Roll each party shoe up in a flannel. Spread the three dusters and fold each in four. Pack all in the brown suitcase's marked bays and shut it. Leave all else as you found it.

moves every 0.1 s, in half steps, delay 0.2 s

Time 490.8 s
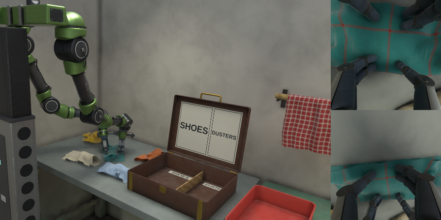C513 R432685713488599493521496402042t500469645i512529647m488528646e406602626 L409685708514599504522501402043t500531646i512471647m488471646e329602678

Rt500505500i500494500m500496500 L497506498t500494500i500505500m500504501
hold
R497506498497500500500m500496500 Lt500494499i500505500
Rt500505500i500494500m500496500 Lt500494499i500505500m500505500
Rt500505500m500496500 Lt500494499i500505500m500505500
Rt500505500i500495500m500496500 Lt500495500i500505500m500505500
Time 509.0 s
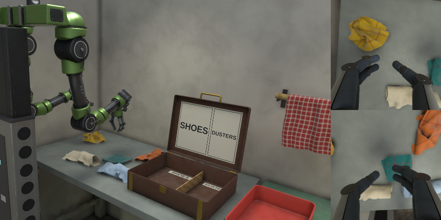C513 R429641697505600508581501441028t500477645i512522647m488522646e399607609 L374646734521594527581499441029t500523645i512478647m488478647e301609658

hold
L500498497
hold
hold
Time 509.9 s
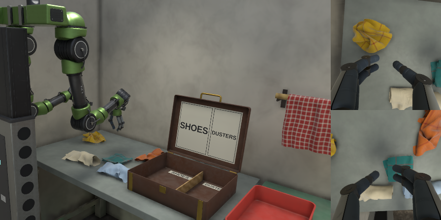C513 R427641699506599509583500444030t500476645i512523647m488523646e399607610 L373646737520594528581500441031t500525645i512477647m488476647e302609659

R469488547506458489500 L487474497506506499500
R468490548506456489500 L487474497507506498500
R468490548506456489500 L487474497507506498500
R469490547505456491500 L487472497506508499500
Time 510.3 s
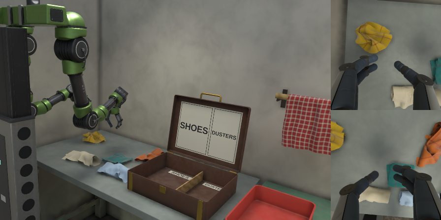C513 R423639706509599513593496464032t500475646i512524647m488524646e400606616 L371642737523593530578501438036t500527645i512474647m488474647e301609658

R469488547505456491500 L487474497506508499500
R469488547507458491500 L487474497506506499500
R468488548507458491500 L487474497504506498500
R469490547507458491500 L487474497506506499500
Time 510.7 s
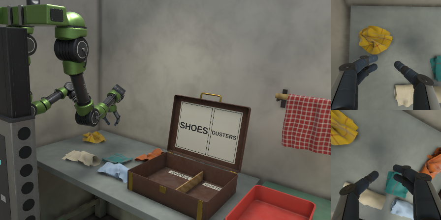C513 R417638715511598519599491490032t500475646i512524647m488524646e401603624 L369637736525591532576503435036t500527645i512474647m488474647e300609657

R469490547505456491500 L485474496506508499500
R469492547505456491500 L487474497506506499500
R469492547506456492500 L487474497505506496500
R469492547508456493500 L487474497505506496500
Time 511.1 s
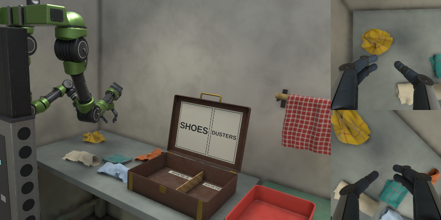C513 R412636724511596526598485515032t500475646i512524647m488524646e401600631 L366633736527590534573504432036t500527645i512474647m488474647e300609657

R469494547508456496500 L487474497506508499500
R469496544508456496500 L487474497506508499500
R469498544507456498500 L487472497506506499500
R469498544507456498500 L487474497506506499500
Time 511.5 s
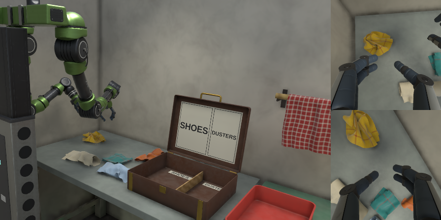C513 R407635733507594532590480539032t500475646i512524647m488524646e400597639 L364629736529589536571505429036t500527645i512474647m488474647e300609656

R467498546508456499500 L487474497506506499500
R470498545508456499500 L487474497506508499500
R470496545508456499500 L488474496505508496500
R470496545507456498500 L488472496505506496500
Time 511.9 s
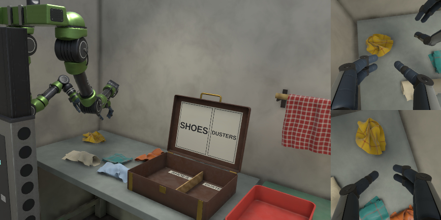C513 R401635741500593537576476561032t500475646i512524647m488524646e400592647 L362624736531587538568507427036t500527645i512474647m488474647e300609656

R469498544507456498500 L488474496506506499500
R475498536507462498500 L490478497506506499500
R481498528506472499500 L491482498
R489498514503484500500
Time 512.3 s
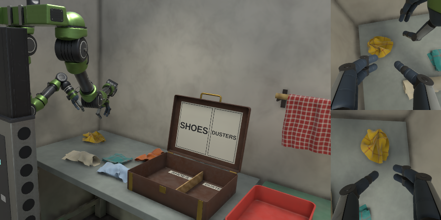C513 R395635750490591539557473578032t500475646i512524647m488524646e399585656 L360620736534585539565509424036t500527645i512474647m488474647e300609656

R494498505503492500500
hold
hold
hold
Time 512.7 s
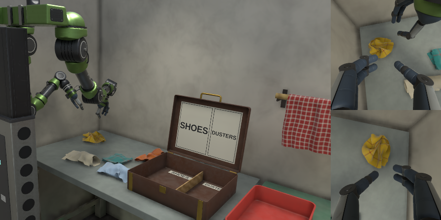C513 R393635754485591540546471584032t500475646i512524647m488524646e399581660 L359618736535585540563510423036t500527645i512474647m488474647e300609656

hold
R502498497
L501498496
R504496495 L502498494
hold
R501498496
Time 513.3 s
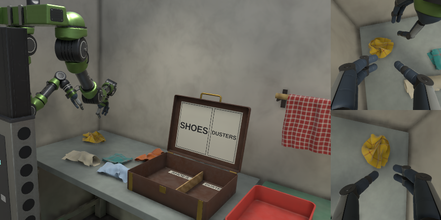C513 R393635754485590540546470584032t500475646i512524647m488524646e399582660 L359618736535585540563510423036t500527645i512474647m488474647e300609656

hold
hold
R500502497 L501502498
R500510497e500510503 L501512498e502514504
R500524497e500524503 L500526497e502528504
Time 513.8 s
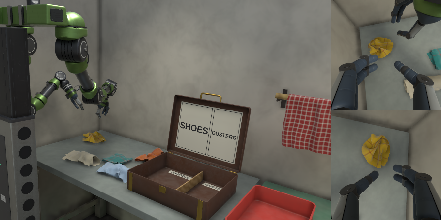C513 R393635753485590540546470584032t500475646i512524647m488524646e399582660 L359618736535585540563510423036t500527645i512474647m488474647e300609656

R500540497e500540503 L500542497e500544503
R501552498e500546503 L500554497e500550500
R501560498e500550503 L500560497e500552497
R501560498e502550501 L500560497e498552499
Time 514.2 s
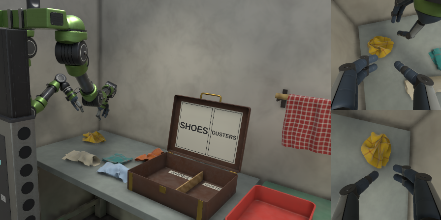C513 R393640753485590540546470584032t500475646i512524647m488524646e399585660 L359623736535585540563510423036t500527645i512474647m488474647e300612656

R501554496e502550501 L500554497e500552500
R501550496e502550501 L500550497e500552503
R500550497e502550501 L500550497e500552503
R500550497e500550503 L500550497e502552504
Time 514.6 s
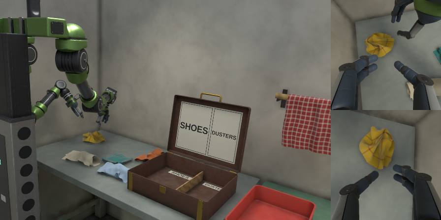C513 R393650753485590540546470584032t500475646i512524647m488524646e399594660 L359633736535585540563510423036t500527645i512474647m488474647e300621655

R500548497e500550503 L501548498e502552504
R500548497e500550503 L501548498e502552504
R500548497e500550503 L501548496e502552504
R500550497e500550503 L501550496e500552503
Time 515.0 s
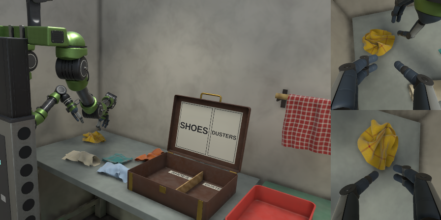C513 R393659753485590540546470584032t500475646i512524647m488524646e399603660 L359642736535585540563510423036t500527645i512474647m488474647e300630655

R500548497e500550503 L500548497e500552503
R500542497e500548503 L500542497e502552507
R500528497e500540503 L500530497e504544508
hold
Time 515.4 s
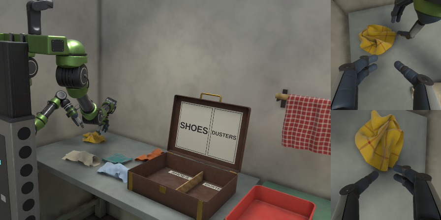C513 R393668753485590540546470584032t500475646i512524647m488524646e399612660 L359651736535585540563510423036t500527645i512474647m488474647e300640655

hold
hold
hold
Rt500498500i500502500m500501500
R501504498t500497500i500503500m500503500
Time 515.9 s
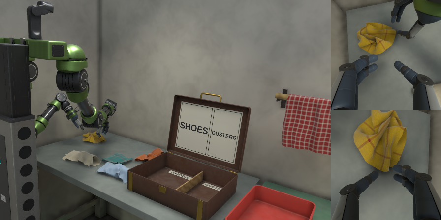C513 R393671753485590540546470584032t500475646i512524647m488524646e399618660 L359654736535585540563510423036t500527645i512474647m488474647e300645656

R502508501t500497500
R500510503
R500510503
R500512503
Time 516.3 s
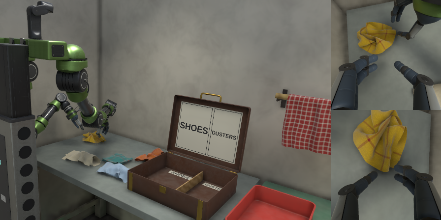C513 R393672754485590540546470584037t500472646i512526647m488526646e399618660 L359654736535585540563510423036t500527645i512474647m488474647e300645656

R500512503
R500512503
R500510503
R500512503
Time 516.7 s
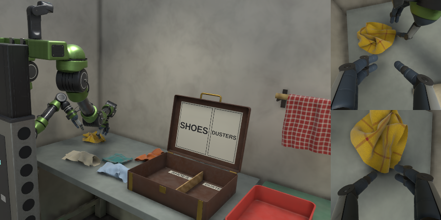C513 R393674755485590540546470584038t500472646i512527647m488527646e399617661 L359654736535585540563510423036t500527645i512474647m488474647e300645656

R499512504
R499512504
R499510504
R499512502
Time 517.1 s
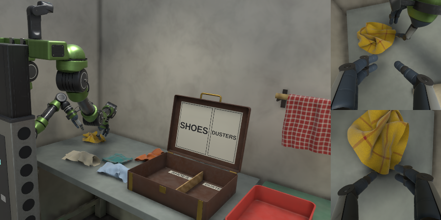C513 R393676756485590540546470584038t500472646i512527647m488527646e399615662 L359654736535585540563510423036t500527645i512474647m488474647e300645656

R499512502
R497512500
R499510502
R499510502
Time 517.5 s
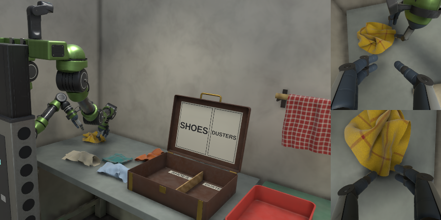C513 R393679757485590540546470584038t500472646i512527647m488527646e399614663 L359654736535585540563510423036t500527645i512474647m488474647e300645656

R499512502
R496512502
R496512502
R497512500
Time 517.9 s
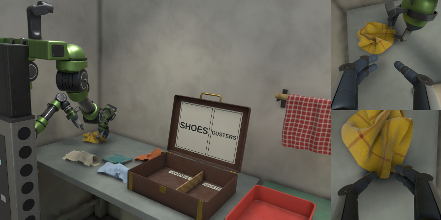C513 R392681757485590540546470584038t500472646i512527647m488527646e399613664 L359654736535585540563510423036t500527645i512474647m488474647e300645656

R497512500
R497510500
R497508500
R502498497
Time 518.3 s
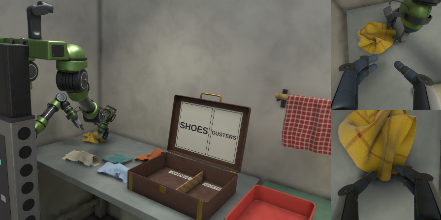C513 R392683758485590540546470584037t500472645i512527647m488527646e399612666 L359654736535585540563510423036t500527645i512474647m488474647e300645656

R502496497
Rt500498501
hold
hold
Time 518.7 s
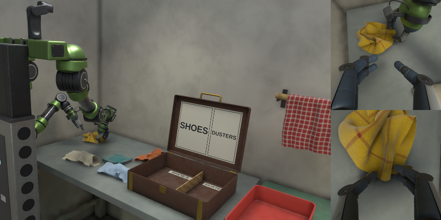C513 R392683758485590540546470584037t500473645i512527647m488527646e399611666 L359654736535585540563510423036t500527645i512474647m488474647e300645656

hold
Rt500505500i500495500m500495500
hold
Rt500506500i500495500
Rt500506500i500495500m500495500
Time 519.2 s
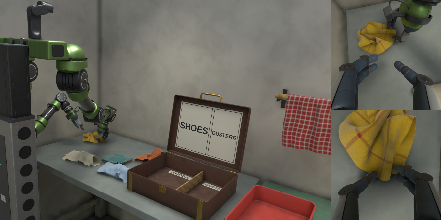C513 R392683758485590540546470584034t500474646i512525647m488525646e399611666 L359654736535585540563510423036t500527645i512474647m488474647e300645656

Rt500506500i500495500m500495500
Rt500506500i500495500
Rt500506500i500495500m500495500
Rt500506500i500495500m500495500
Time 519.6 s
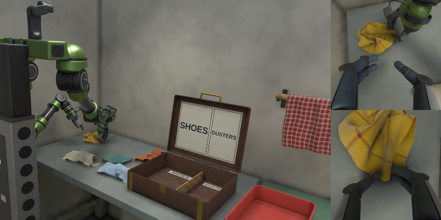C513 R392683758485590540546470584021t500481646i512519647m488520646e399611666 L359654736535585540563510423036t500527645i512474647m488474647e300645656

Rt500506500i500495500
Rt500506500i500495500m500495500
Rt500506500i500494500m500495500
Rt500506500i500494500m500495500
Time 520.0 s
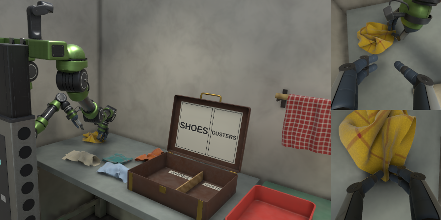C513 R392683758485590540546470584009t500488646i512514647m488515646e399611666 L359654736535585540563510423036t500527645i512474647m488474647e300645656

Rt500506500i500494500m500495500
Rt500506500i500494500m500495500
Rt500505499i500494499m500495500
Rt500505499i500493499m500494500
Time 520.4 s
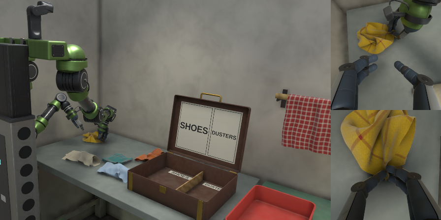C513 R392683758485590540546470584000t500494646i512508647m488510647e399611666 L359654736535585540563510423036t500527645i512474647m488474647e300645656

Rt500503498i500492498m500493499
Ri500493499m500492499
Rt500506497i500495498m500495498
Rt500512495i500492496m500493496
Rt500517492i500489494m500490494
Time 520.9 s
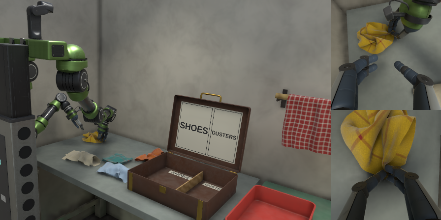C513 R392683758485590540546470584000t500492647i512506648m488507648e399611666 L359654736535585540563510423036t500527645i512474647m488474647e300645656

Rt500519491i500487493m500488494
hold
Ri500487494
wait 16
R501492493499508502500
R503486487496514502500
R506476479493524502500
R508470473492532501500
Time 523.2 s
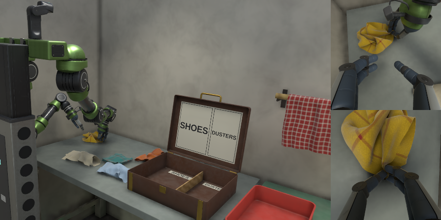C513 R392683758486590540547470583000t500494647i512506648m488507647e399612665 L359654736535585540563510423036t500527645i512474647m488474647e300645656

R510470467490536503500
R511476463492538504500
R514484463494538505500
R517492462495538506500
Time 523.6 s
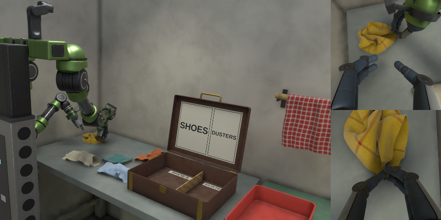C513 R393679754491592538561475575000t500494647i512506648m488507647e398617661 L359654736535585540563510423036t500527645i512474647m488474647e300645656

R518496463495538506500
R519498462497538508500
R521498460495538506500
R521498460497538508500
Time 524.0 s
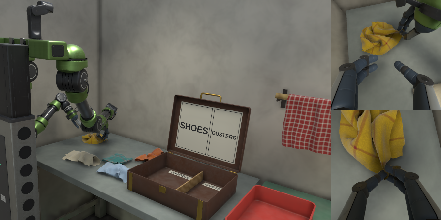C513 R396677748497593536577479560000t500494647i512506648m488507647e399624653 L359654736535585540563510423036t500527645i512474647m488474647e300645656

R519498462495538506500
R519498462497538508500
R519498462495538506500
R519498462495538506500
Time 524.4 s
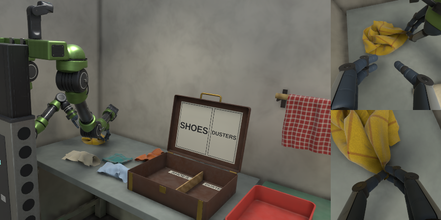C513 R399677742501594534590484542000t500494647i512506648m488507647e400629645 L359654736535585540563510423036t500527645i512474647m488474647e300645656

R519498462495538506500
R519498462495538506500
R519498462497538508500
R521498463498538506500
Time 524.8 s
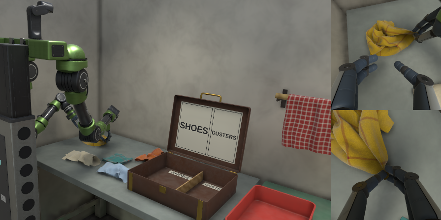C513 R403676735505595530597489520000t500494647i512506648m488507647e400633638 L359654736535585540563510423036t500527645i512474647m488474647e300645656

R521498463496538505500
R519498462496538505500
R516498469496532505500
R512500474496524505500
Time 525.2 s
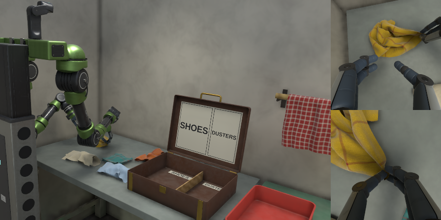C513 R407676729508596526600493498000t500494647i512506648m488507647e400637631 L359654736535585540563510423036t500527645i512474647m488474647e300645656

R507498485498514503500
hold
hold
hold
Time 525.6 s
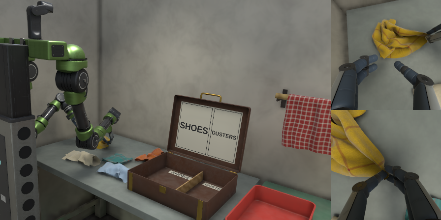C513 R409676724509597523598495482000t500494647i512506648m488507647e399639627 L359654736535585540563510423036t500527645i512474647m488474647e300645656

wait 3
L501504498501496506500t500504500i500496500m500496500
L503512502500492510500
L506524505500486520500
L509532507499480524500
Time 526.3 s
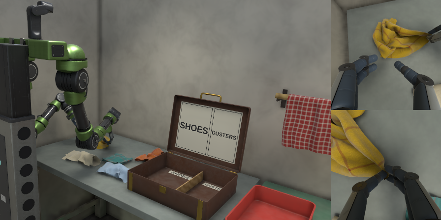C513 R409676724509597523598495481000t500494647i512506648m488507647e399639627 L359655736533585540564511424039t500529646i512473647m488472647e300645656

L511538509498478529500
L513538510500476530500
L513538510498478532500
L513540510498476532500
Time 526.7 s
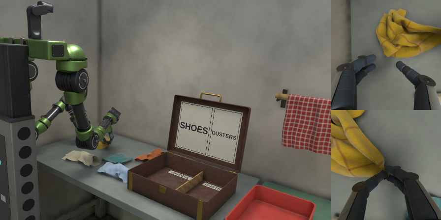C513 R409676724509597523598495481000t500494647i512506648m488507647e399639627 L360660738516589542570520431044t500531646i512470647m488470647e301645658

L513544510500478530500
L513550513498478529500
L513554513500482523500
L513556515501488516500
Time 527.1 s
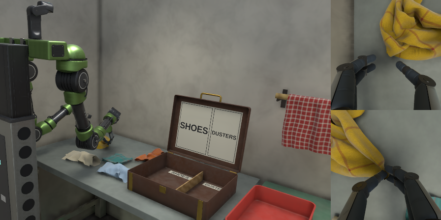C513 R409676724509597523598495481000t500494647i512506648m488507647e399639627 L362668740493590542574533441044t500531646i512470647m488470647e304645663

L510548513501494508500
L507536511
L505522504
hold
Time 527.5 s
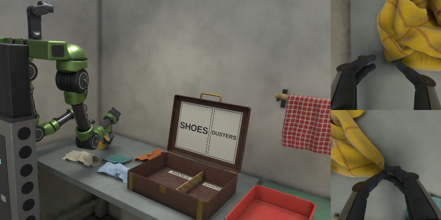C513 R409676724509597523598495481000t500494647i512506648m488507647e399639627 L364677743481589541574540447044t500531646i512470647m488470647e307644666

hold
hold
L498498499
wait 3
L498498499
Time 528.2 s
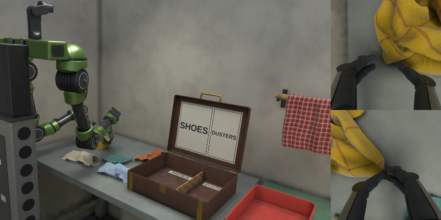C513 R409676724509597523598495481000t500494647i512506648m488507647e399639627 L364679743481589541574540446044t500531646i512470647m488470647e307644666

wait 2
L498500499
L498506499
L498510499
L500514497
L500514497
L500514497
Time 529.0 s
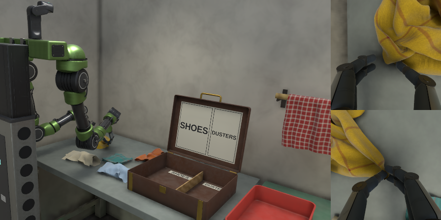C513 R409676724509597523598495481000t500494647i512506648m488507647e399639627 L364680743481589541574540446044t500531646i512470647m488470647e307644666

L498510499
L498508499
L498498499
hold
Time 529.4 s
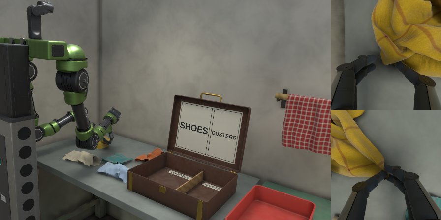C513 R409676724509597523598495481000t500494647i512506648m488507647e399639627 L364682743481589541574540446043t500530645i512470647m488470647e307645666

Lt500503501
hold
Lt500503501
hold
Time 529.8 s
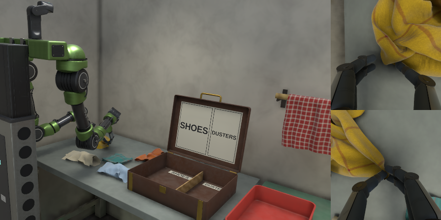C513 R409676724509597523598495481000t500494647i512506648m488507647e399639627 L364682743481589541574540446043t500530645i512470647m488470647e307645666

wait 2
L500502500
hold
L498502496t500503500
L493502489
L489502484
L486502482
L485502481
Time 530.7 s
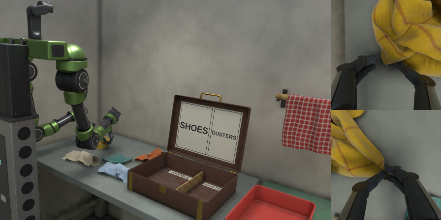C513 R409676724509597523598495481000t500494647i512506648m488507647e399639627 L364682743481589541574540446043t500531645i512470647m488470647e307645665

L483502479t500503501
L483502479
L483502479
L484504478
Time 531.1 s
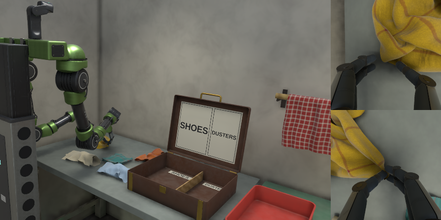C513 R409676724509597523598495481000t500494647i512506648m488507647e399639627 L362682740482589541574540447044t500531645i512470647m488470647e304645662

L484504478499500502500
L486502479
L485502481
L483502479
